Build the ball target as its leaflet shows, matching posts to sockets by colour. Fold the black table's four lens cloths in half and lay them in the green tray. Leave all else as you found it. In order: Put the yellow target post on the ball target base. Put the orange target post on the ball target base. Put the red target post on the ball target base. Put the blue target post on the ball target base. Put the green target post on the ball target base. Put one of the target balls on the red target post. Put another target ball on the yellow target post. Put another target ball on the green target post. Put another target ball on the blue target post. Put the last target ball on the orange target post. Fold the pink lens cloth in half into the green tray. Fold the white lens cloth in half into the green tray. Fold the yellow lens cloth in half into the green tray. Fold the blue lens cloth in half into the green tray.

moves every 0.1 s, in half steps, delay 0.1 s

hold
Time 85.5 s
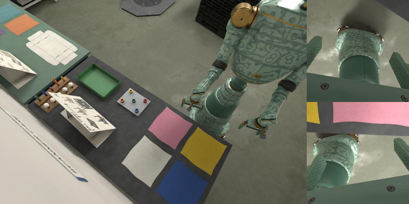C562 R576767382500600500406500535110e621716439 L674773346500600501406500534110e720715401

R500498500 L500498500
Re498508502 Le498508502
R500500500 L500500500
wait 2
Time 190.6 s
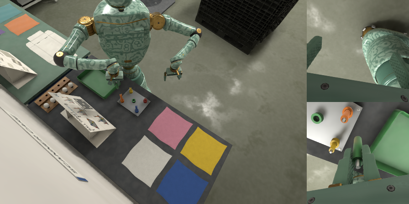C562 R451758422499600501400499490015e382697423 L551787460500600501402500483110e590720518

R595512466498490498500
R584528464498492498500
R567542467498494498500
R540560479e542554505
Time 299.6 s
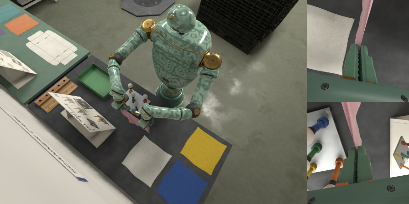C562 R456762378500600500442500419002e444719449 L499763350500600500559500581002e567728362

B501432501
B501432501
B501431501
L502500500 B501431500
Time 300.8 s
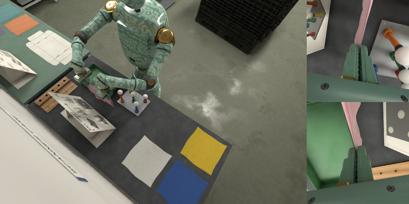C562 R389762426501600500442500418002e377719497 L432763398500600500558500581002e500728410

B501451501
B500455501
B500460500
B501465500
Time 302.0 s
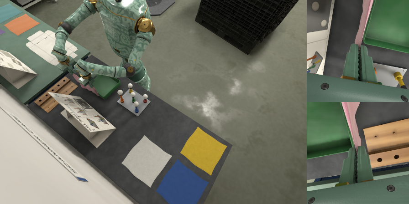C562 R358762449501600500442500418002e346719519 L401763420500600500558500581002e469728433

hold
hold
hold
hold
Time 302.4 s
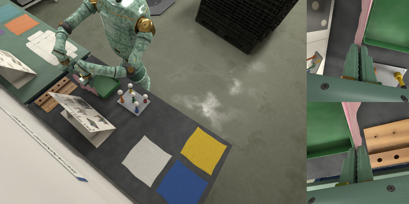C562 R358762448500600500442500418002e346719519 L401763420500600500558500581002e469728433

hold
R505502509 L505502509
R511504518 L511504518
R517508527 L518506525
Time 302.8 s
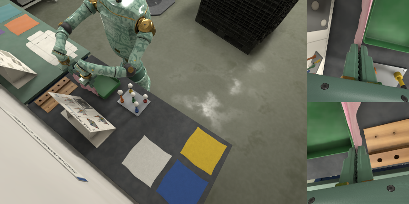C562 R359762449500600500442500418002e345720520 L402764421500600500558500581002e471729432

R519508530 L519508528
R517512527 L517514527
R516518525500502500500 L514518523
R511526518 L509526516
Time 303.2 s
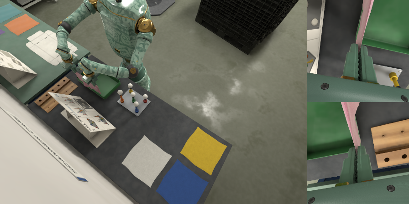C562 R362764455500600500442500418002e342722524 L405766426500600500558500581002e475731432

R506530511 L505532509
R505536505 L503536505
R504536503 L504536503e505534519
R503536505 L505538505
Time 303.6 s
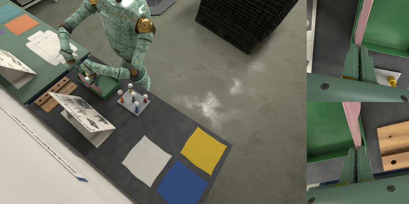C562 R364770457500600500441500419002e343725525 L406772428500600500558500581002e476735434

R505534509 L505536507
R508534514 L508532512
R511530516 L511528516
R517526521 L517524521
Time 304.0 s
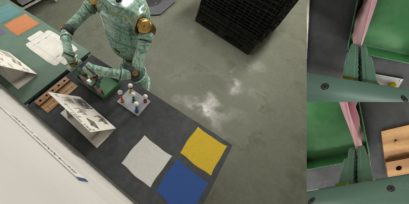C562 R365779459500600500441500419002e344731528 L408780430500600500558500581002e478742438

R520520526 L520520526
R519518528 L519520528
R517520527 L517522527
R518524525500500500500e503524519 L518522524498500502500
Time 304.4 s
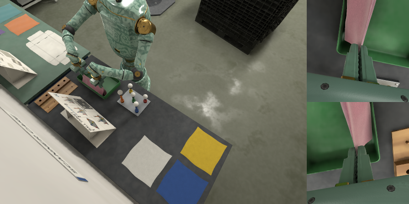C562 R369783464500600499441499419002e343734532 L411785435500600500558500581002e482745439

R518524524498500502500 L518524524495500503500
R518524524495500505500 L516524523495500505500
R516524523493500507500 L517524521493500505500
R514524523491498506500 L515524521491500506500e526530523
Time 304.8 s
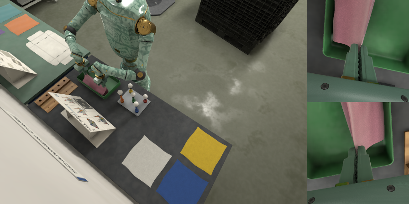C562 R372788468498600498441497419002e343738535 L414790439498600497558503581002e486749441

R515524521489500506500 L515524521488500508500
R515524521488500508500 L515526521488500508500
R517526521488500508500 L515526521488500508500
R515526521486500510500 L515526519486500510500
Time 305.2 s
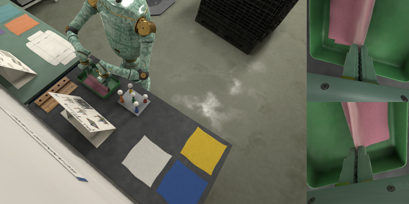C562 R375793472493599490442488419002e344743541 L417795443492599490558512581002e492755446

R515526519486500510500 L513526519486500510500
R515526519486500510500 L513526519486500510500
R513526519488500508500 L513526519488502508500
R511524518488500508500 L513524517488502508500
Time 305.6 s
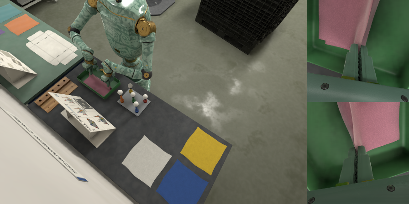C562 R378800477485597480443475422002e345749548 L421801448485597480556525579002e500760451

R511522516488500508500 L511522516488500508500
R510516512491500506500 L508518512491500506500
R506512509493498505500 L505512509495500505500
R503506505 L503506505
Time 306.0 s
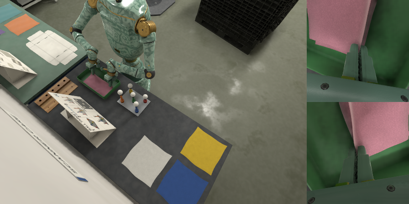C562 R380804480480594473445467424002e347751552 L423805451480594473555533576002e504761454

hold
hold
hold
R503500505 L505500505
R506498511 L508498512
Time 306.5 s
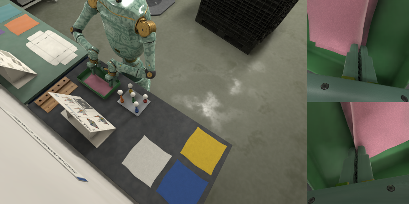C562 R380805480480594472446466424002e347752552 L423806451480594473555534576002e505761454

R509498516 L510498514
R510498514500502500526 L510500514498500500526
R507498507
hold
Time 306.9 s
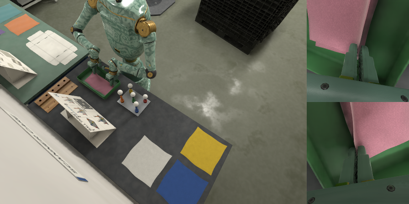C562 R382805483480594472445466424026e347752554 L425806454480594472555534576028e506762455

L500498500
hold
R503492505 L503490505
R506484509 L506484509
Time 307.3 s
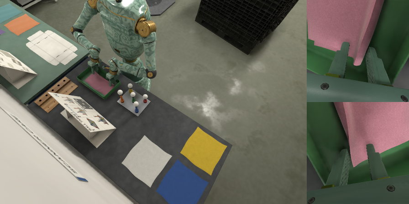C562 R382804483480594472445466424028e347752554 L425805454480594472555534576028e507762455

R508476512 L510476512
R508470512 L510470512
R510460514 L510462514
R508452514502500500504 L510454514502500498504
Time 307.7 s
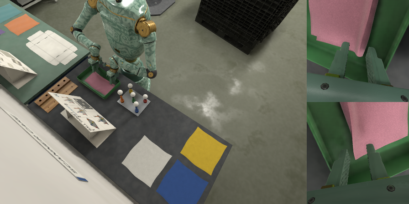C562 R384798486480594472445466424028e346752554 L427799457480594472555535576028e507762455

R505450507507500495500 L506448509507498495500
R500448500514500490506 L500444500514498488507
R495434493523500486500 L491430492521500483500e445452433
R490422488527500483506 L486418485525502482504e439400386
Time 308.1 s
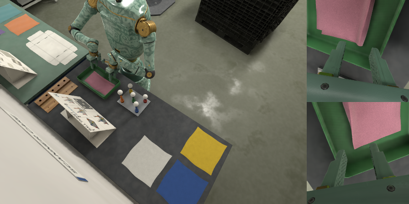C562 R385788487484596478444473422038e344748551 L428789458484596479556526579039e503762455

R482416475525500484500 L483412473522500481500e444372380
R476416465521502487504 L476414461519498485504e451384412
R472422463516502489500 L473418459516498489500e457406444
R474432463512500490500 L472428461514500490500e464428463
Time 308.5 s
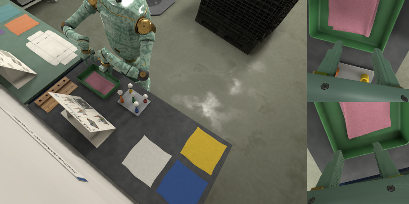C562 R380769480496600495441494419048e338730537 L423769450496600494558507581047e490736431

R479446470509500494500 L477444470509500494500
R483462479507500495500 L483460479507500495500
R492480488 L492478488
L497492495502500500503
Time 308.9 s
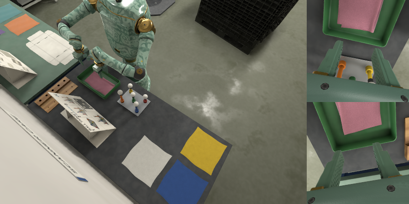C562 R377761475500600500441500419048e337723533 L419761445500600500558500581047e486728428

L500498500
hold
hold
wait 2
B500504500
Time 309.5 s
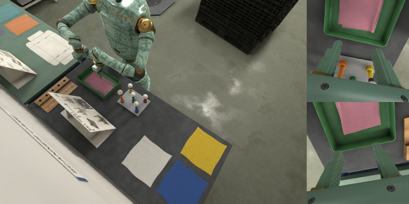C562 R377761475500600500441500419048e337723533 L419761445500600500558500581050e485727428

B500509500
B500514500
B500519500
R502498500 B500524500
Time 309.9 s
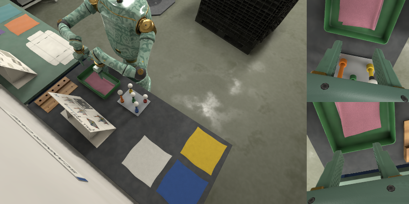C562 R379761473500600500441500419048e339723531 L421761443500600500558500581050e488727426

B501529500
B501533500
B500537500
B500542500
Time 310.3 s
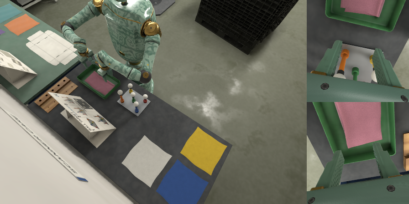C562 R390761465500600500441500419048e352723521 L432761435500600500558500581050e501727416

B501546500
B501549500
B501552500
B501555500
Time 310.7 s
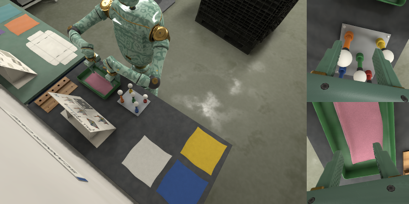C562 R404760455500600500441500419048e364723512 L446761425500600500558500581050e512727407

B500558500
B500560500
B501562500
B501564500
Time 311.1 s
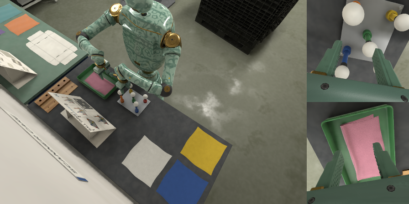C562 R423760440500600500441500419048e383723498 L465761410500600500558500581050e532727393

B501565500
B501566500
B501566500
B500566500
